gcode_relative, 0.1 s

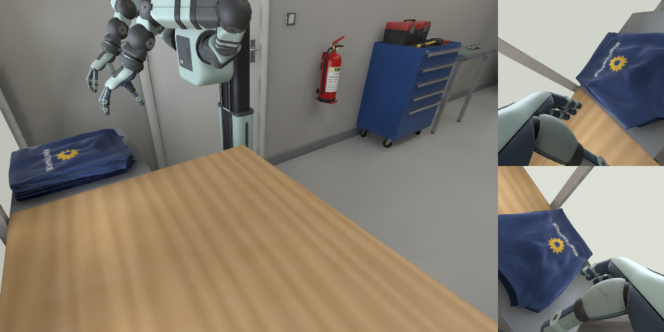R 447 31 242, -7 -1 -100, 99 12 -7, 81, tips 21 -4 105, 18 89 104, 4 91 105, -11 93 101. L 447 290 240, -8 0 -100, -99 8 8, 81, tips 13 11 103, 18 -89 104, 4 -90 105, -10 -91 102. Base. Camera 572 1156 517, -47 -71 -52, -83 55 0

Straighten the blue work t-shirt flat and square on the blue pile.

G4 P0
